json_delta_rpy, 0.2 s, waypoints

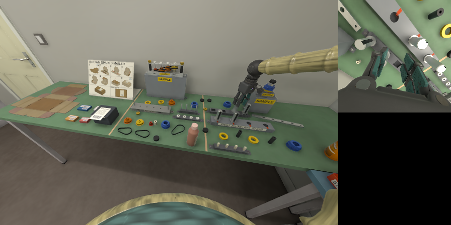R 741 -519 1007, 0 0 -100, -27 96 0, 44. Base. Camera 135 -6 1455, 76 -4 -65, -5 -100 0

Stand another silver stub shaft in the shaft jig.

{"arm": {"position": {"x": 27.6, "y": -16.2, "z": -1.7}, "rotation": {"roll": 0.0, "pitch": 0.0, "yaw": 12.0}}, "base": {"forward": 0.1, "left": 0.0, "turn_left": 0.0}}
